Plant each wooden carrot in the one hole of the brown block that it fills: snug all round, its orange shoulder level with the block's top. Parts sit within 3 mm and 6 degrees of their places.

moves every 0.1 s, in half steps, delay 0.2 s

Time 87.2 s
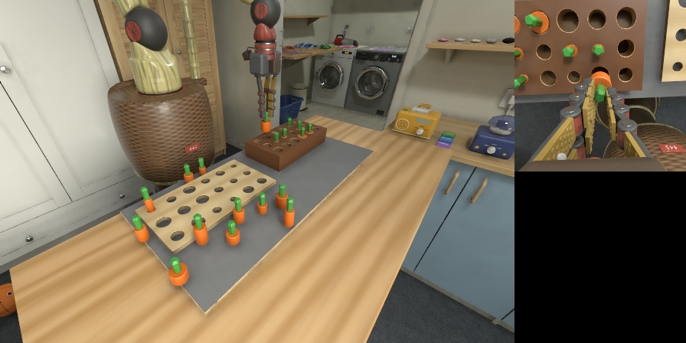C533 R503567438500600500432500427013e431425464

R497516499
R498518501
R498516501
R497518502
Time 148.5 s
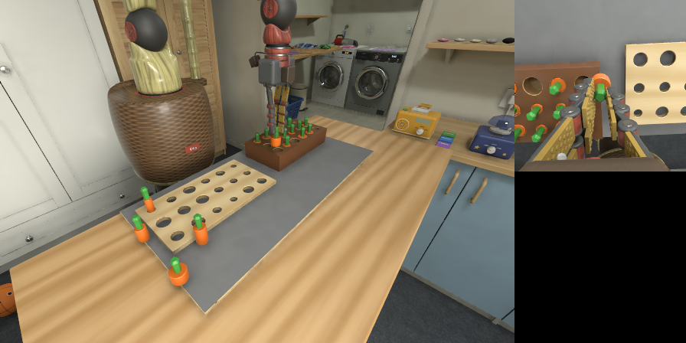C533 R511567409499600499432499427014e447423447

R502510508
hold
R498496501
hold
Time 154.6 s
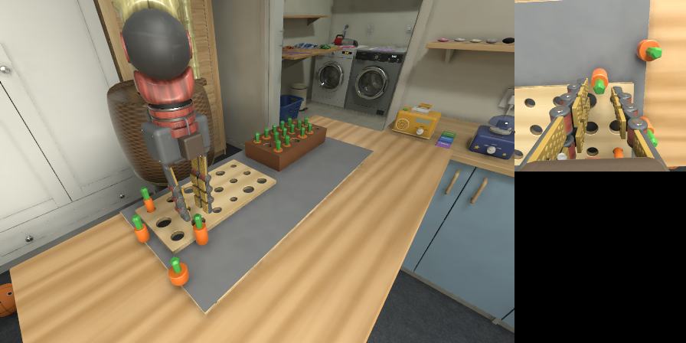C533 R465579335500600501432500427029e434439407

R499510503
hold
hold
hold
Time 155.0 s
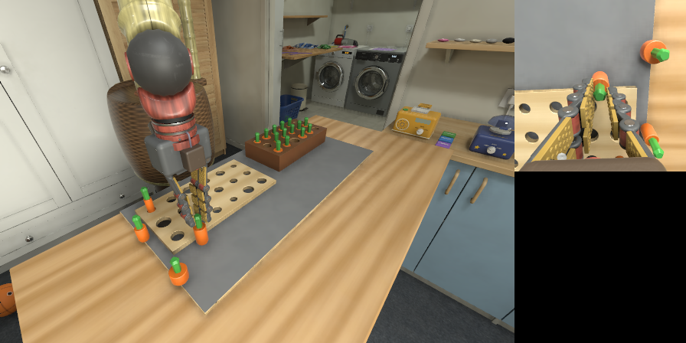C533 R465583335500600500432500427015e435441405

hold
hold
hold
hold
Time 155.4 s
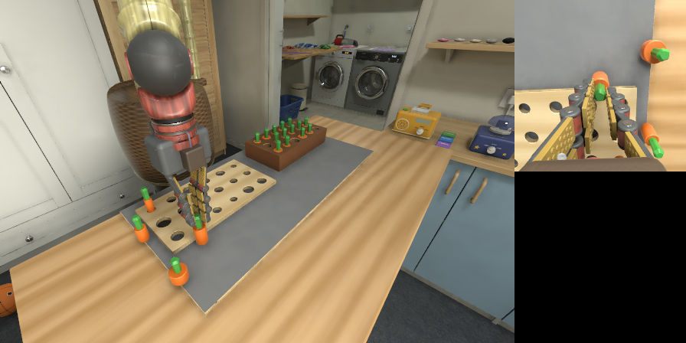C533 R465584335500600500432500427013e435441405

R500496504
hold
R500496504
hold
hold
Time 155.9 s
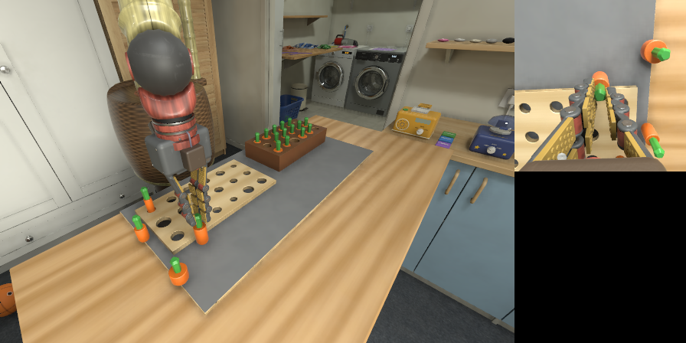C533 R465583335500600500432500427013e435441406

R499480503
R501464506
R510450524
R519448547
R530454573
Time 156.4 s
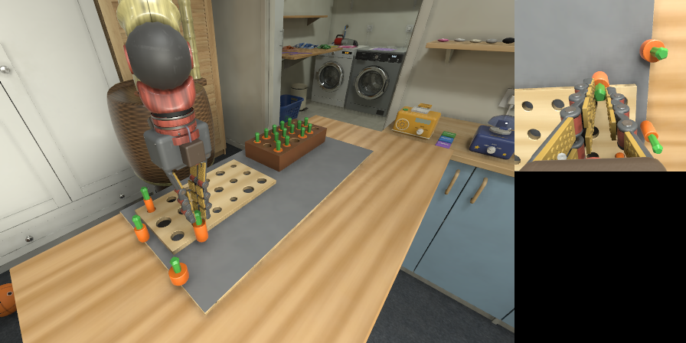C533 R465580335500600500432500427013e434439407

R536464591
R541474599
R541476599
R541480599
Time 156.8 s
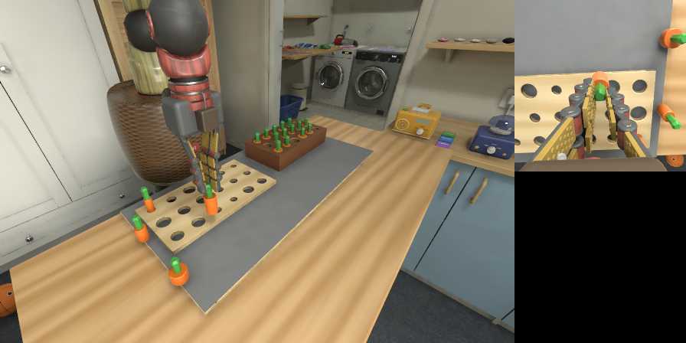C533 R471572349500600499432500427013e435431418

R539482600
R539484600
R539482600
R541482599
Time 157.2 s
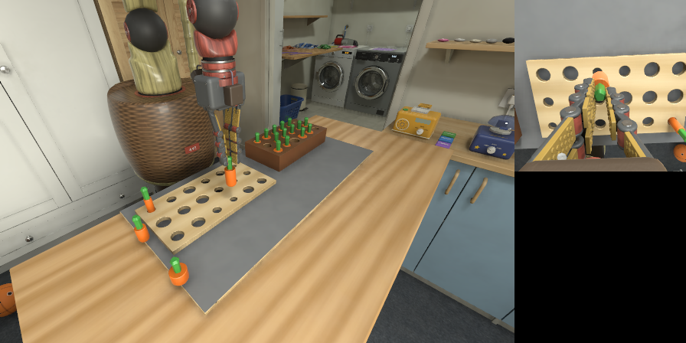C533 R480568369500600499432499427013e436425431

R541482599
R541482599
R538482599
R538484599
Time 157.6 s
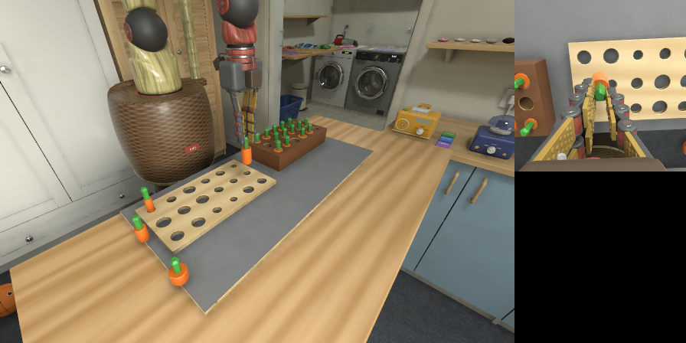C533 R488565387500600499432499427013e437420443

R540486597
R537490592
R532498581
R521508555
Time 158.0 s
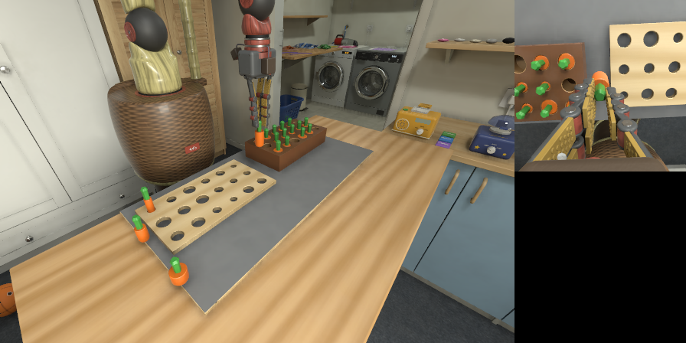C533 R499562410499600499432499427013e437418452

R509514527
R502510508
hold
hold
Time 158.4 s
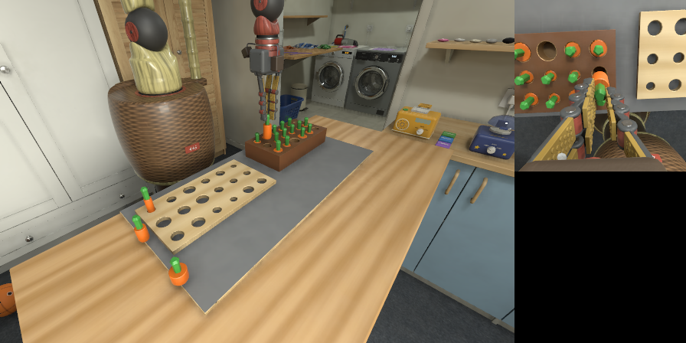C533 R504563422499600499432499427013e439418456

hold
hold
R497498499
R496498498
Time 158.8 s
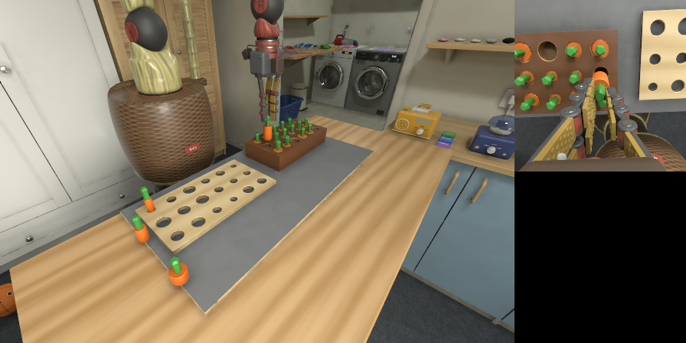C533 R504564423500600500432500427013e440418456

hold
hold
hold
R497508499
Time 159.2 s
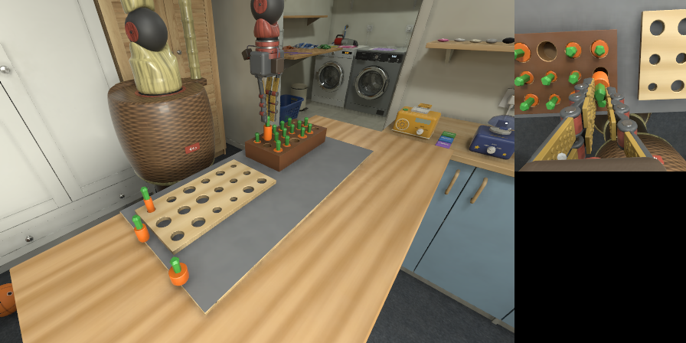C533 R504564422500600500432500427013e440418455

R496518498
R496522498
R499518498
R497518499
R498522501
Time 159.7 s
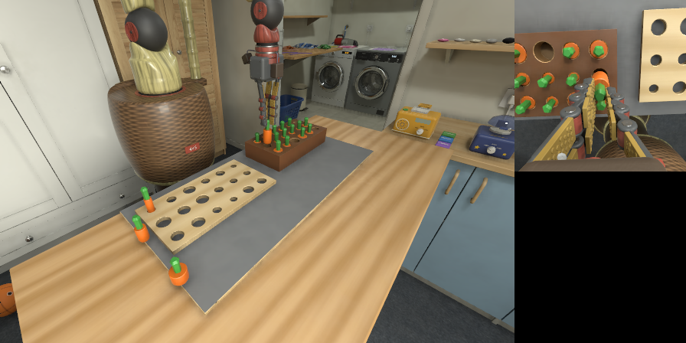C533 R504567422500600500432500427013e442420454

R498530501
R496538500
R496540500
R496534500500500500516
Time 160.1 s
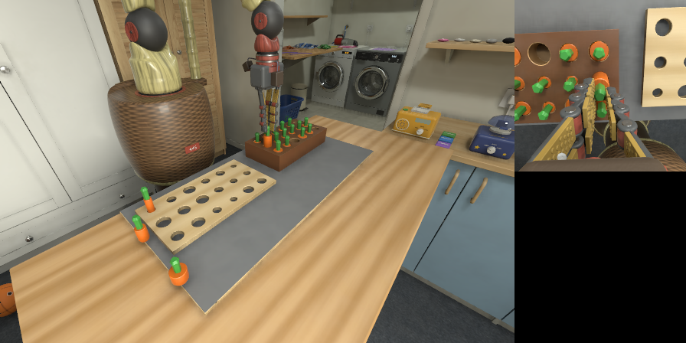C533 R504573422500600500432500427013e445422453

R497520502
R497510502
hold
R497498499
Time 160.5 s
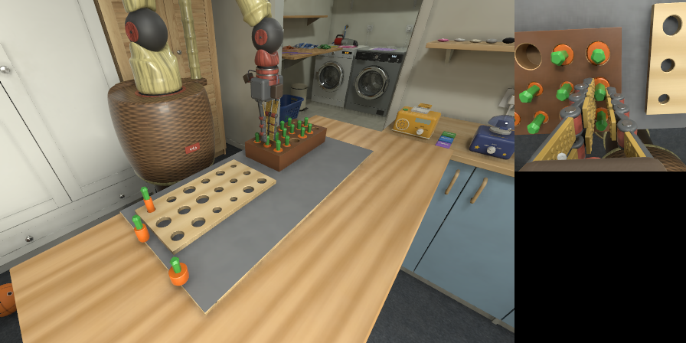C533 R504581422499600500432500427013e449426450

hold
hold
hold
hold
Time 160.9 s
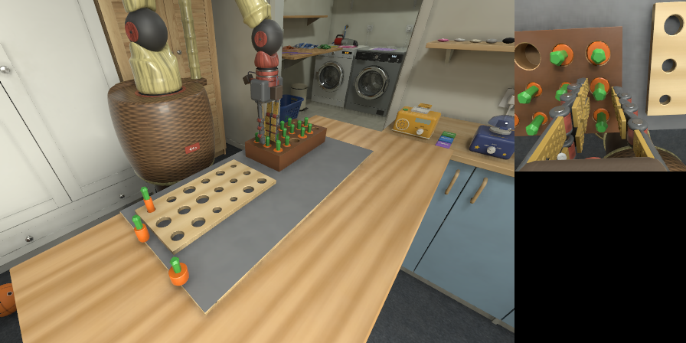C533 R504581422499600500432500427029e450426450

R497480499
R495460499
R486436492
R473430481
R452448459
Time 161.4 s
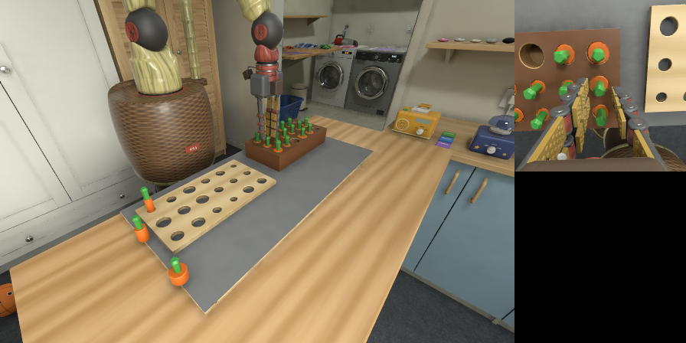C533 R504576422500600500432500427029e447424451

R432478441
R419496427
R413500421
R409500422
